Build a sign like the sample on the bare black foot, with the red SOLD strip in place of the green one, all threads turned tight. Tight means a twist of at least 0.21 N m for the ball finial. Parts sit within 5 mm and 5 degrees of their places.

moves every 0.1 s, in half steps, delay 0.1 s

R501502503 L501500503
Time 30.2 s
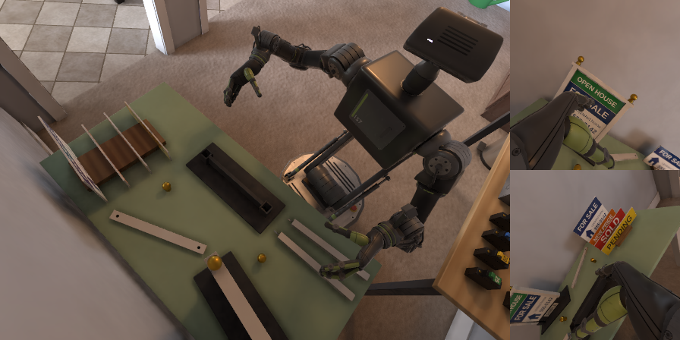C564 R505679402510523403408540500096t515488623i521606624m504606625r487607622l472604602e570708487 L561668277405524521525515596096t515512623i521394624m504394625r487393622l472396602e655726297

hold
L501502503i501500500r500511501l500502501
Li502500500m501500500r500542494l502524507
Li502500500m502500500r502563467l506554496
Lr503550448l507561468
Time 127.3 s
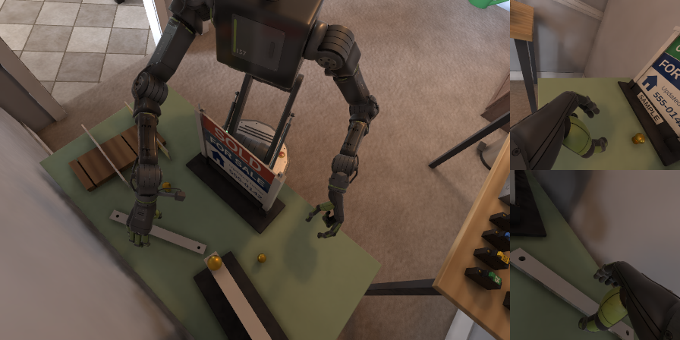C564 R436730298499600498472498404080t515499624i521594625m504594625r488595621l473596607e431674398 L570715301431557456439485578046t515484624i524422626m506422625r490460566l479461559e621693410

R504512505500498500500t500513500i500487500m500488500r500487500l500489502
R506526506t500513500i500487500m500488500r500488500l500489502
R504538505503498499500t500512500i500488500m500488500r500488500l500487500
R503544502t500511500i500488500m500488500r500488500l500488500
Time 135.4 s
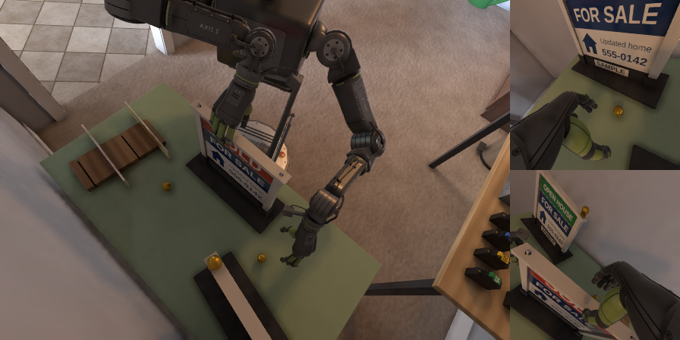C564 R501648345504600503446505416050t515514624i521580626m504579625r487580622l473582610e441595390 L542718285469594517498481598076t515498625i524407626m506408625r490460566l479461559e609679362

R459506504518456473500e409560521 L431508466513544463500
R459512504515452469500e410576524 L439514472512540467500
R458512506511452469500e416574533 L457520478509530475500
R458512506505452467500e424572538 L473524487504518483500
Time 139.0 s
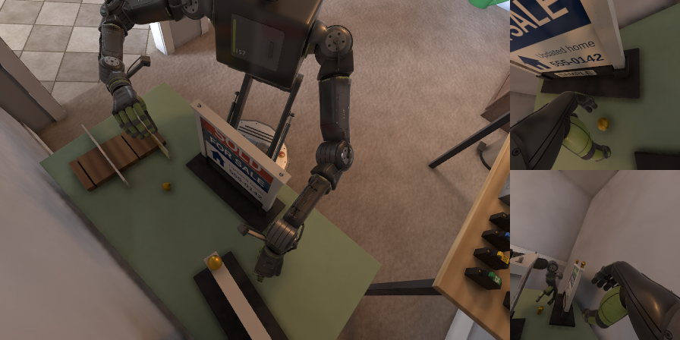C564 R442662352556558441512424437050t515514624i521580626m504579625r487580622l473582610e396662468 L527724277509594533526465590076t515498625i524407626m506408625r490460566l479461559e576671344

L504530501501502498500t500490500i500510500m500512500
L503540499t500491500i500510500m500512500
L503542499t500491500i500511500m500512500
L502534501t500491500i500513500m500513500
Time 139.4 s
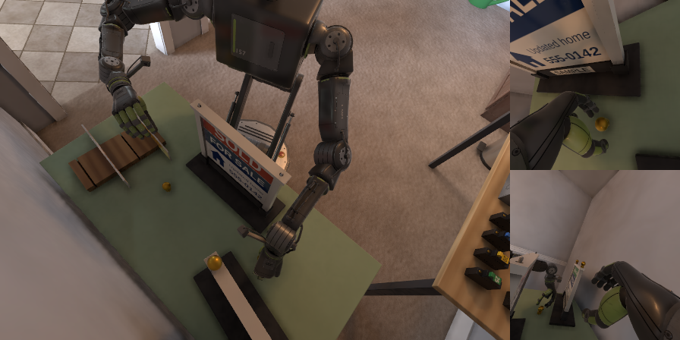C564 R442662352556558441512424437050t515514624i521580626m504579625r487580622l473582610e396662468 L528730277510594534526465590049t515486625i524420626m506423626r490460566l479461559e575672344

L502522501t500490500i500507500m500506500
Lt500491500i500507500m500504500
Lt501492498i500507498m500506498r500500499
Lt502484495i499512497m499511496r500500497l500500498
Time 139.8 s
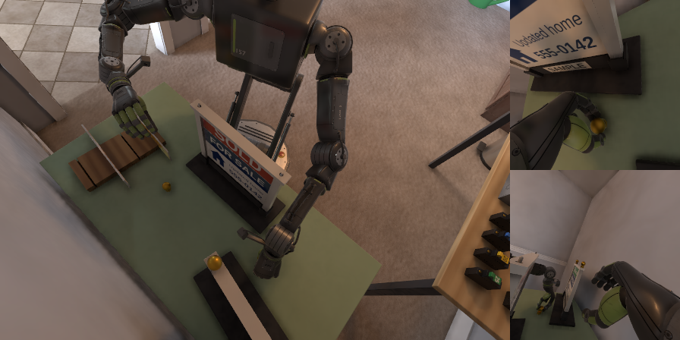C564 R442662352556558441512424437050t515514624i521580626m504579625r487580622l473582610e396662468 L528735277510594534526465590026t515475625i524432626m506434626r490460566l479461559e573673345

Li499509497
Lt501485496i499508498m500509497r500500497l501500497
Lr500500497
Lr500500497l501499498
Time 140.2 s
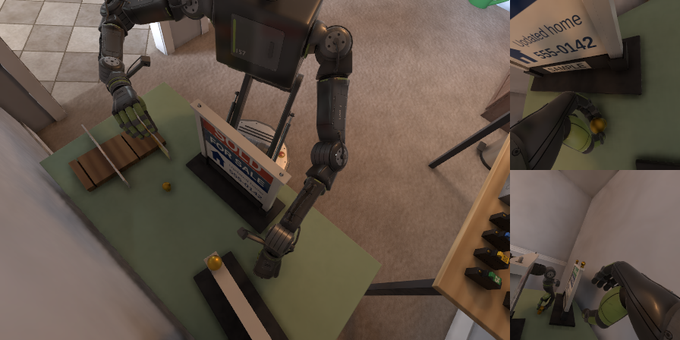C564 R442662352556558441512424437050t515514624i521580626m504579625r487580622l473582610e396662468 L528735277510594534526465590022t515473624i524436625m506437625r490460563l479461557e573673345

L502498501t501487496i499507498m500508497r500500497l500500498
L502494501t501488497i499506499m499507498r500500497l500500498
L502488501t500489498i499505499l500500498
L503478502500498500500m500506498r500499498l500499498
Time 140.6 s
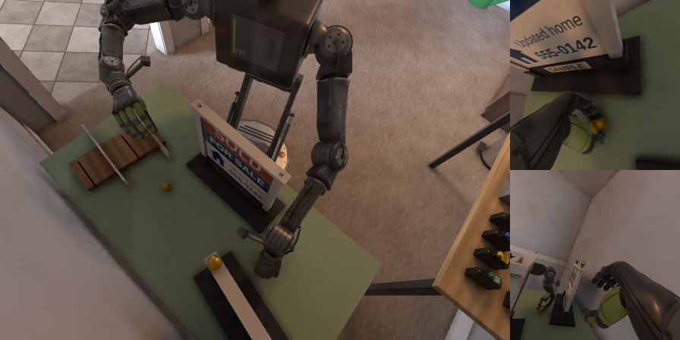C564 R442662352556558441512424437050t515514624i521580626m504579625r487580622l473582610e396662468 L528734277510594534526465590022t515474624i524436625m507437625r490460559l479460554e574673345

L508462506500492500500t500490498l500499498
L516446513500486500500t500492498i499504499m500505498r500499498
L526430522500478500500t500495499i499502500m500503499r499499499l500499499
L535416530500468500500t500496499r499498500l500499500
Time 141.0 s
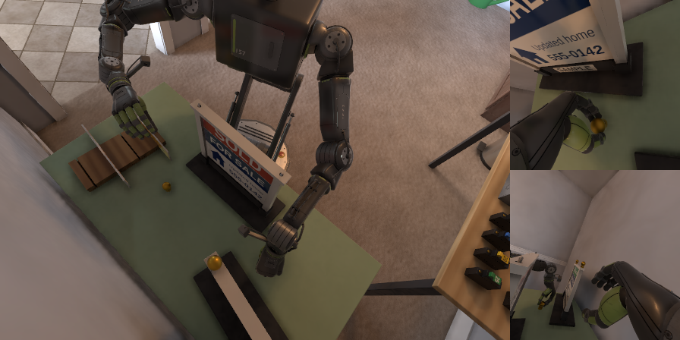C564 R442662352556558441512424437050t515514624i521580626m504579625r487580622l473582610e396662468 L529726278508594534521465591023t515474624i524436625m507437626r490459557l479459552e578672345

L533406537500460500500t500496499r500499501l500500501
L527402539500454500500t500497499i500502499m500503499r500500502l501501502
L518398538500448500500t500497499r500501503l501501502
L510394535502444501500t500496499l501501502e504466483
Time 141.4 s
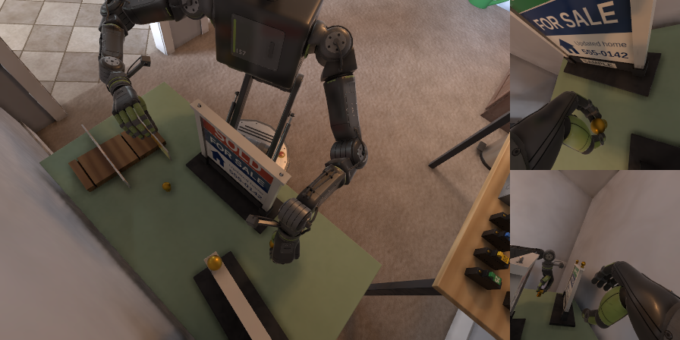C564 R442662352556558441512424437050t515514624i521580626m504579625r487580622l473582610e396662468 L535707286498594534495466594024t515475624i524436626m507437626r490458558l478459553e588670345

L502394533502442501500t501492498i500502499m500504498l500500501e498448474
L493394532502442501500t501488498i499504499m499505498r500499499l500499499e500420467
L487394530503442499500t501487497i499505499m499506498r500499498l500499498e508380462
L487396530503440499500t501486497i499506499m499507498r500499497e512350467
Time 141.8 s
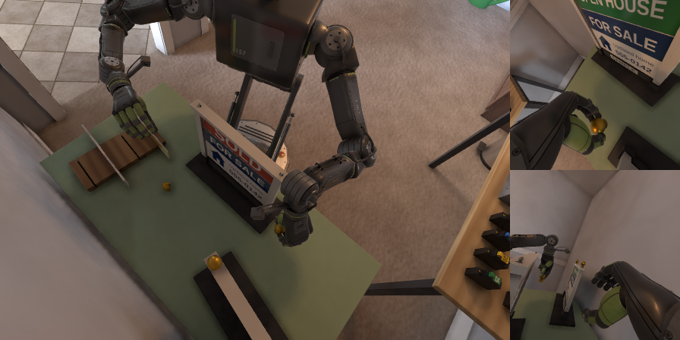C564 R442662352556558441512424437050t515514624i521580626m504579625r487580622l473582610e396662468 L535684292484594530457466583023t515475624i524436625m506437625r490459560l478460554e590660341

L486398532502438501500t501488497m500507497l500499498e507340478
L486400536502438501500t500490497r500499498e494346494
L488400543502438501500t500491498i499505498m500506497e488356507
L495404552502440501500t500492498i499504498m500504498l500500499e488366518
